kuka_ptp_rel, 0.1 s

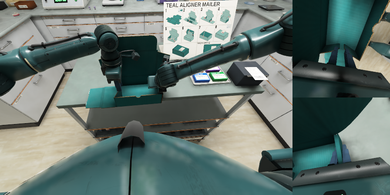R joints 101 27 -124 112 46 -61 103, 505 -99 902, 60 1 -80, 2 -100 0, 9. L joints 82 26 -84 94 83 -93 -23, 470 81 947, 2 0 -100, -100 0 -2, 21. Torso joints 401. Base. Head -5 52. Camera 100 -7 1322, 62 -5 -79, -9 -100 0

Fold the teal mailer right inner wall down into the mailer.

R: GRIP(8.6)
L: GRIP(21.7)
